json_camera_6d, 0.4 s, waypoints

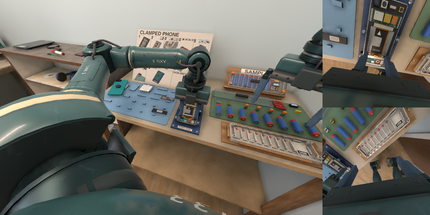R 309 2 321, 0 77 64, 67 48 -57, 110. L 108 22 491, 1 76 65, 94 21 -26, 45. Base. Head 48 40. Camera 383, 0 -77 -64
{"right": {"position": [0.309, 0.002, 0.321], "rotation": [0.744, -0.430, 0.512, 0.668, 0.479, -0.569], "gripper": 0.110}, "left": {"position": [0.108, 0.022, 0.491], "rotation": [0.338, -0.609, 0.717, 0.941, 0.214, -0.262], "gripper": 0.045}, "base": [0.000, 0.000, 0.000], "head": [0.839, 0.699]}

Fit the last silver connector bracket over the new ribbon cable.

{"right": {"position": [0.309, 0.002, 0.321], "rotation": [0.744, -0.430, 0.512, 0.668, 0.479, -0.569], "gripper": 0.110}, "left": {"position": [0.108, 0.033, 0.500], "rotation": [0.338, -0.610, 0.717, 0.941, 0.215, -0.261], "gripper": 0.035}, "base": [0.000, 0.000, 0.000], "head": [0.838, 0.699]}
